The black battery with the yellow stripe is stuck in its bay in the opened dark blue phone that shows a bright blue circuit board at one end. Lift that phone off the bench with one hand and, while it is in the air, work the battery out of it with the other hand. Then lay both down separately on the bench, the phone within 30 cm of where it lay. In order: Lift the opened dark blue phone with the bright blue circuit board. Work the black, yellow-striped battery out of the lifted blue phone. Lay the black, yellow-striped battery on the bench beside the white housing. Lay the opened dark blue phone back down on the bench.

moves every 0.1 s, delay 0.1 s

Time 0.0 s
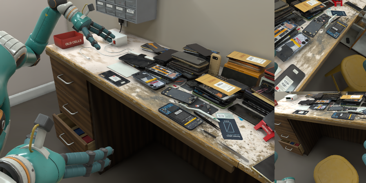C531 R467585344524544587594513467126t500425646i512574647m488574647e421624271 L466585491576560475476490403126t500575645i512426647m488426647e379611514

hold
R500496500e495491491 L500497500
R499488500e488474479 L499489500e498489501
R499480500500500499500e483460473 L499481500500500499500e497481502
R500476500e484455476 L499476500e498477503
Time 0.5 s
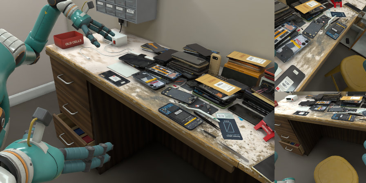C531 R467580344524544586594512467126t500425646i512574647m488574647e418613264 L466580491576560475476490403126t500575645i512426647m488426647e378607514

R500476500e487457481 L500476500e500476503
R500480500e487462486 L501480500e500478502
R501489500e485470490 L501488500500500501500e497484499
R501498499500500501500e489483493 L501497500e497492499
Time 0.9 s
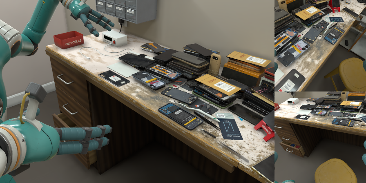C531 R467572344524544587594512468126t500425646i512574647m488574647e412597257 L466572491576560475476490403126t500575645i512426647m488426647e378598515

Re495494496
hold
hold
hold
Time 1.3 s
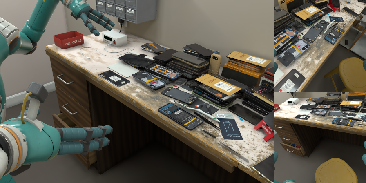C531 R467573344524544587594513468126t500425646i512574647m488574647e410595256 L466572491576560475476490403126t500575645i512426647m488426647e377597515

R502503506501502502500t500506500i500494500m500494500 L504502496501501501500t500493500i500507500m500507500
R505507512501505505500t500512500i500488500m500488500 L509505492502503502500t500488500i500512500m500512500
R509510518502508508500t500511500i500489500m500489500 L515508488503505502500t500489500i500511500m500511500
R511513523503510510500t500509499i500490499m500490499 L519511484504506502500t500491500i500511500m500511500
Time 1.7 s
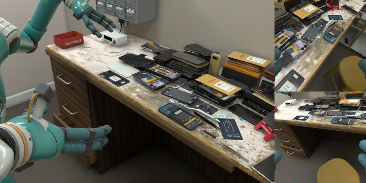C531 R469575349527544586590520462110t500436646i512563647m488563647e412595257 L470574488573563473472492404110t500564646i512437647m488437647e380595516

R512515526503512511500t500507500i500489500m500489500 L523513481504507503500t500493500i500511500m500511500
R513516527503512512500t500506500i500489500m500489500 L525515479505507504500t500494500i500510500m500510500
R513516527504512512500t500506500i500488500m500488500 L526515478505508504500t500494500i500504500m500504500
R513517528504513512500t500507500i500496500m500496500 L526515477505508504500t500494500i500503500m500503500
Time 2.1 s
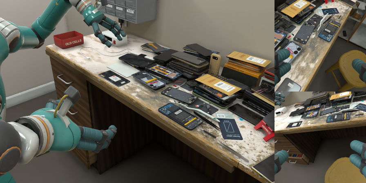C531 R475582360533546582577537448089t500444646i512550647m488550647e419597262 L481581479566569470462496408091t500556646i512448647m488448647e389590519

R513516528503513512500t500507500i500496500m500496500 L526515478505508504500t500499500i500505500m500505500
R513516528503512512500t500508500i500496500m500496500 L526515478505508503500i500502500m500502500
R513516527503512513500t500499500i500497500m500497500 L527515478505508503500t500499500
R513516527504512513500t500508500i500490500m500490500 L527515477505508504500t500489500i500507500m500507500
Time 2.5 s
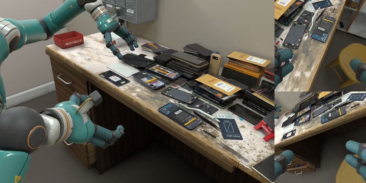C531 R481591374540550577555554436078t500450646i512545647m488545647e427600271 L494589468557576468450501413086t500554646i512450647m488450647e401580521

R513516527504513512500t500503500i500499500m500499500 L526515477505508504500t500497500i500499500m500499500
R513517527503513512500t500501500i500500499m500500499 L526515477505508504500e529464498
R513516528503512512500t500500499i500503500m500503500 L526515478504508504500e530458494
R513516527503512512500 L525515478504508503500
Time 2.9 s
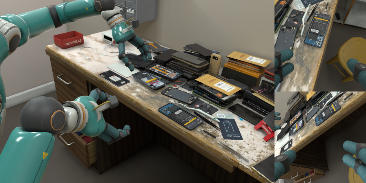C531 R487597384544553572535564432073t500453646i512543646m488543646e435605284 L504595460549581467441503419083t500551646i512450647m488450647e415564520

R510513521503510510500t500501500 L520512482504507503500
R507509517502507507500e505510524 L516508485503506502500
R506509514501506506500e502513525 L512507490502504502500
R507509514502507506500e500515528 L513506493502503502500e516426465
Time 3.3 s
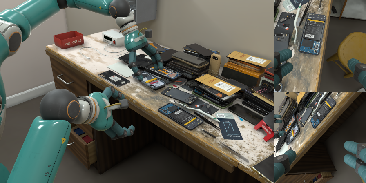C531 R491602393546557568516570430073t500454646i512544647m488544647e438610296 L512600453542585468434505425084t500551646i512450647m488450647e424540513

R508510516502508508500e499516533 L517507492503504502500e523440457
R509512519502508509500e498517538 L520511486504505502500e530465459
R511513522502509509500e496517543 L522512483504506502500e532484464
R512515525503511511500e494516549 L525513481504507503500
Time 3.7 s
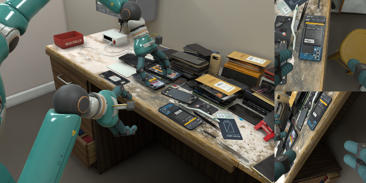C531 R495608402547561564498573432073t500454646i512544647m488544647e437617312 L521605446536588469427506432084t500551646i512450647m488450647e436522495

R512516527503512512500e491514553 L526514480505507504500
R513517527503513512500e489510555 L527517480505508504500
R514516527503513512500e488505553 L527520483505507503500e531520474
R514518529503513512500e488500553 L525524489504506502500e527528481
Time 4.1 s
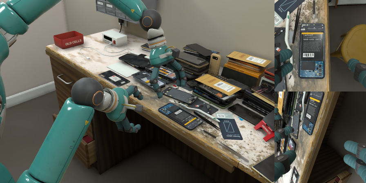C531 R501615414546567558471573439073t500454646i512544647m488544647e432621336 L532613437528592472420506441084t500551646i512450647m488450647e451527481

R515519530503511511500e491494546 L521526496503504501500e521528487
R518520530502509509500e498488534 L515525501501502501500e514526494
R519518526501507506500 L510521504e508524501
R516514518501504502500 L506516506e504517503
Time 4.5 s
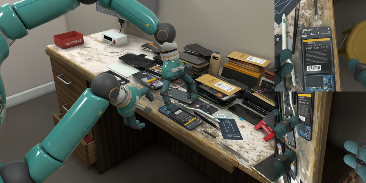C531 R508624426544571555455570445073t500454646i512544647m488544647e431617351 L538623438525593472418505443084t500551646i512450647m488450647e458539478

R512508511 L504510505e502510502
R506503504 L502504501e501505501
Le500502501
R500501499500500500500 L499501500501500500500
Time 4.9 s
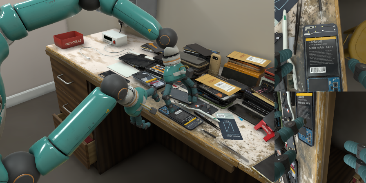C531 R510625428545571555455571445073t500454646i512544647m488544647e432615353 L539625438525593472418505443084t500551646i512450647m488450647e459542478

hold
hold
R500502500503500498500t500506500i500494500m500494500 L500502500499500499500
R499505499506500495500t500512500i500488500m500488500 L499505499498501498500
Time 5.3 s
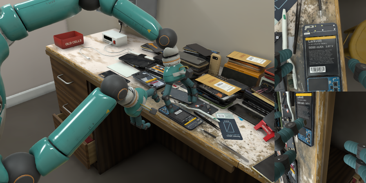C531 R511625428546569556456572447071t500455646i512543647m488543647e431616352 L539625438526592472418506443084t500551646i512450647m488450647e459541478

R499508498509500492500t500512500i500488500m500488500 L498508499496501497500
R499510498511500490500t500512500i500488500m500488500 L499509499496501497500
R498511498512500490500t500505500i500496500m500496500 L499511499497501497500
R498510498512500491500t500508498i500494499m500494499 L499513499498501498500
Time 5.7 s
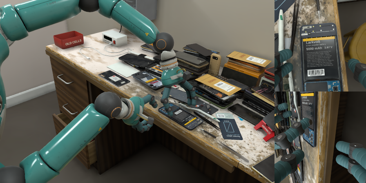C531 R510629427554553565466584459044t500469646i512530647m488530647e423625349 L539629438529590467417507444084t500551646i512450647m488450647e458544481

R499508498509500492500t500504500i500496500m500496500 L500511499
R499506499506500495500t500505500i500495500m500495500 L500508500
R500503499503500497500t500505499i500496499m500496499 L500504500
Rt500514496i500489497m500489497
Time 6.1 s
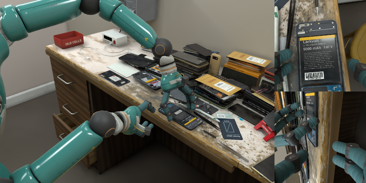C531 R510631427558542570473591468033t500475645i512525646m488525646e417630346 L538633438530589467417507444084t500551646i512450647m488450647e458546481

R500500500t500503499i500497499m500497499
Rt500496501i500501501m500501501
hold
L500502500
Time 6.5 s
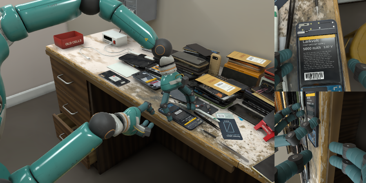C531 R510631426558542570474591467029t500477645i512523646m488523646e417630346 L538633438530589467417507444084t500551646i512450647m488450647e458546481

L500505500
L500506500
L500505500
L500505500
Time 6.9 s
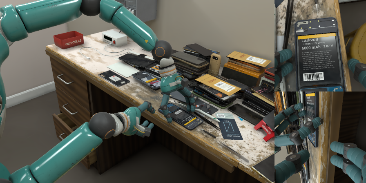C531 R510631427558542570474591467031t500475645i512523646m488523646e417630346 L538635438530589467417507444084t500551646i512450647m488450647e459547480

L500500500
hold
hold
hold
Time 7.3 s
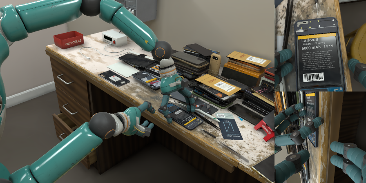C531 R510631427558542570474591467031t500475645i512523646m488523646e417630346 L538635438530589467417507444085t500551646i512450647m488449647e459547480

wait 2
L501500500t500498500i500502500m500502500
L502499501499500499500t500490500i500510500m500510500
L502499501t500489500i500511500m500511500
L502500502i500511500m500512500
L501500501500501500500t500504500i500499500m500499500
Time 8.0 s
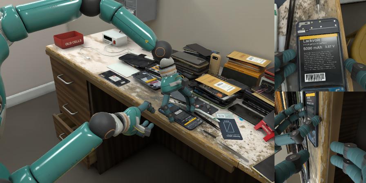C531 R510631427558542570474591467031t500475645i512523646m488523646e417630346 L539635438531589466417507444069t500545646i512460647m488457647e459547481

Lt500500499i500498500m500501500
hold
Lt500496499i500503499m500504499
Lt500496500m500505500
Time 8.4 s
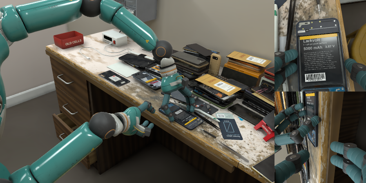C531 R510631427558542570474591467031t500475645i512523646m488523646e417630346 L539635438530589466417507445071t500546645i512458647m488457647e459547481

Lt500496500i500504500m500506500
L500500499500499500500t500495500
R501502500502500498500 L498500498500496500500i500502500
R501505501505500496500 L496500496500493500500
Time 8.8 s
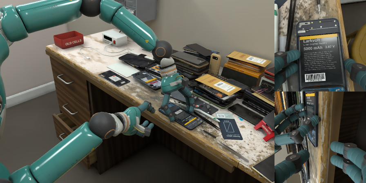C531 R510631427558540571475591468031t500475645i512523646m488523646e417630346 L539635438531589466418507443067t500544645i512462647m488457647e459547481

R501508501508500493500 L493500494500491500500i500501500m500507500
R502509502510500491500 L492500493499490500500m500507499
R502511502512499490500 L493500494499490500500
R502511502513499490500 L493500494500489500500e500489495
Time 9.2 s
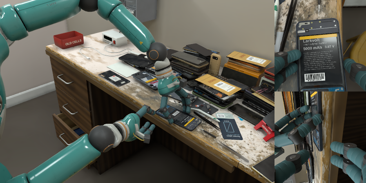C531 R511635428561523576486597482031t500475645i512523646m488523646e414633342 L536635436536589471427507432067t500544646i512463646m488458647e458541479

R502510502512500490500 L493500493500489501500e499492497
R502507503511500491500e530488464 L493500493499489501500e499495499
R501506503508500493500e539479463 L494500494499491500500e499497500
R504506497505501496500e536475471 L495500495500493500500e499498500
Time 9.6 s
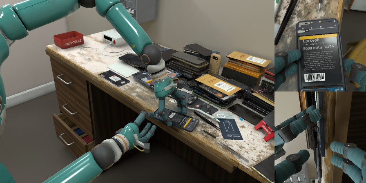C531 R511638429563503578499600497031t500475645i512523646m488523646e425629329 L534635433540589477438507421067t500544646i512463646m488458646e458538478

R502504497e521484485 L497500498500496500500
R501501498e508493494
Re501499499
hold
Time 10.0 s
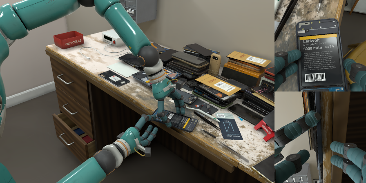C531 R512639428563501577500600499031t500475645i512523646m488523646e430625325 L533635433541589478441507419067t500544646i512463646m488458646e458538478

L500500500
hold
R499499501
hold
R500499501
hold
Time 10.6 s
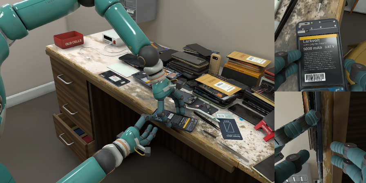C531 R512639428563501577500600499031t500475645i512523646m488523646e430625325 L533635433541589478441507419067t500544646i512463646m488458646e458538478

hold
hold
R504500505t500504500i500495500m500495500
R508500510
R510500512i500495500m500495500
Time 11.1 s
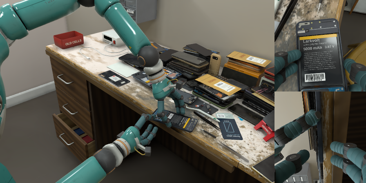C531 R513639431563500577500600500026t500478645i512520647m488520647e432622327 L533635433541589478441507419067t500544646i512463646m488458646e458538478

R510501511500500500500t500504501i500496500m500496500
R509502511
R508501511t500504499i500497499m500497499
Rt500501500i500499500m500499500
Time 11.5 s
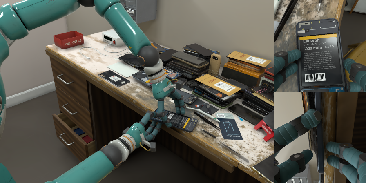C531 R517639435563500578500600500019t500481646i512517646m488517646e438616333 L533635433541589478441507419067t500544646i512463646m488458646e458538478

R501500502t500501500
hold
hold
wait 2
R500501499
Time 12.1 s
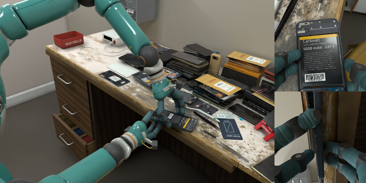C531 R518639436563500577500600500017t500483645i512516646m488516646e438616334 L533635433541589478441507419067t500544646i512463646m488458646e458538478

R501501499
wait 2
R500500500
hold
Rt500505500i500495500m500495500
hold
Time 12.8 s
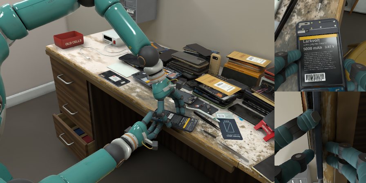C531 R518639436563500577500600499016t500483645i512516646m488516646e438615334 L533635433541589478441507419067t500544646i512463646m488458646e458538478

Rt500505500i500495500m500495500
Rt500505500i500495500m500495500
Rt500501500i500495500m500495500
Ri500498500m500498500
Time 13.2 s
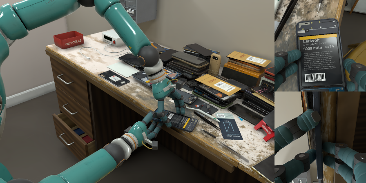C531 R518640436563500577500600499006t500487646i512510647m488510647e438615334 L533635433541589478441507419067t500544646i512463646m488458646e458538478

Rt500510496i500494497m500494497
Rt500520490i500487493m500487493
Rt500526485i500482490m500482490
Rt500524486i500482491m500482491
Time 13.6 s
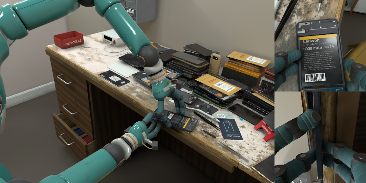C531 R518639436563500577500600499002t500490645i512509646m488509646e438615334 L533635433541589478441507419067t500544646i512463646m488458646e458538478

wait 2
Lt500497500m500503500
Lt500501500m500501500
Lt500502500i500498500m500498500
Lt500503500i500497500m500497500
Lt500503500i500495500m500496500
Lt500505500i500489500m500494500
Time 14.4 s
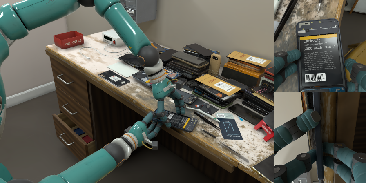C531 R518639436563500577500600499002t500490645i512509646m488509646e438615334 L533635433541589478441507419073t500548646i512461646m488455646e458538478

Lt500503500m500496500
Lt500501500
hold
hold
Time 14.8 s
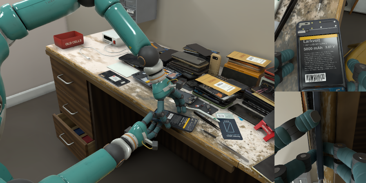C531 R518639436563500577500600499002t500490645i512509646m488509646e438615334 L533635433541589478441507419082t500550646i512452647m488451646e458538478

R500498500 L500493500
R500493500 L500482500
R496486504501499499500 L497471504501499501500
R489478512503499498500 L490464511502497503500
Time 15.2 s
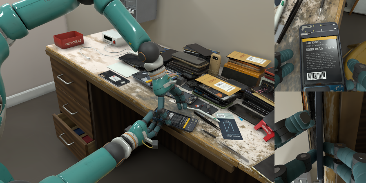C531 R517635437563499578501600500002t500490645i512510646m488509646e437616333 L532626434540589479442507419082t500550646i512452646m488451646e455535480

R483472519505498498500 L485463518503496504500
R479471523506497497500 L481466523504495505500
R477474526506497496500 L480471526505494506500
R476478526506497496500 L479475526505494506500
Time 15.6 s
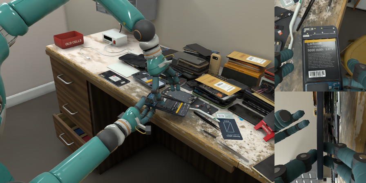C531 R508624447559490580505599509002t500490645i512510646m488509646e433620338 L524611444535593488448508415082t500550646i512452646m488451646e446528489

R476481526507497496500 L479480526505494506500
R476483526507497497500 L480483526505494506500
R477485526506497497500 L481485525505494505500e484504518
R477486525506497496500 L480487524504494504500
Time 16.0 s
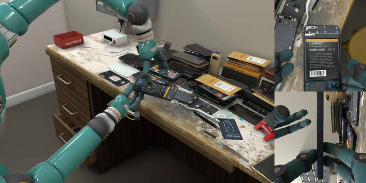C531 R498617457556481581508598518002t500490645i512510646m488509646e431620344 L516604455529596496454510412082t500550646i512452646m488451646e438528497

R481489521505498496500t500523487i500480490 L483490521504496502500
R487492515503499498500 L488494514503498501500
R493496508502499499500 L493498507502499500500
hold
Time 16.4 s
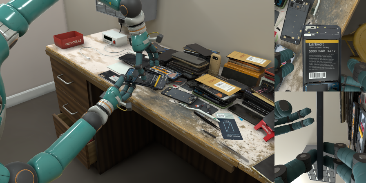C531 R492614464553474581511597524002t500490645i512510646m488509646e430618349 L510601462528596502458514410082t500550646i512452646m488451646e433530503

R499499500
hold
hold
L498500501502499502500t500493500i500505500m500505500
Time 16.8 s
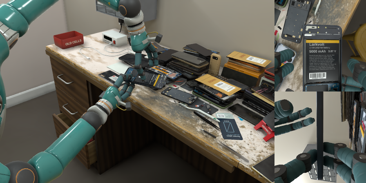C531 R492614464553474581511597524002t500490645i512510646m488509646e430618349 L510601462528596502458514410082t500550646i512452646m488451646e433530503

L495501503505498505500
L493502504507497507500t500495500i500505500m500505500
L491503505509497509500i500505500m500505500
L491504506509497510500i500505500m500505500
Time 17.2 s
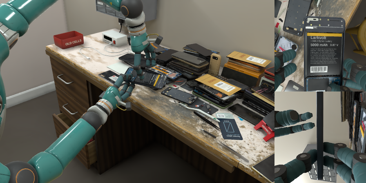C531 R492614464553474581511597524002t500490645i512510646m488509646e430618349 L506602464516598514460519411069t500544646i512458646m488458646e436527498

L491505505508497509500t500496500
L494506505506497507500t500494500i500504500m500504500
L496507504503498505500t500498500i500501500m500501500
L499505503t500496500i500504500m500504500
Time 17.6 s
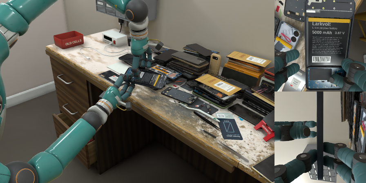C531 R492614464553474581511597524002t500490645i512510646m488509646e430618349 L504605466506598521461522411062t500540646i512461646m488461646e440525493

Lt500501500i500499500m500500501
Li500499500m500499500
Lt500501500
Lm500499500
L500502501
L500504501
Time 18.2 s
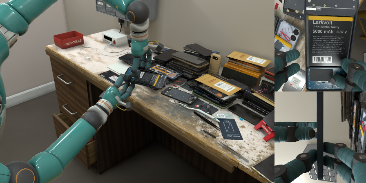C531 R492614464553474581511597524002t500490645i512510646m488509646e430618349 L504605466506598521461522411062t500540646i512461646m488461647e440525493

L500505502
L500505502
L500499500
R500499500
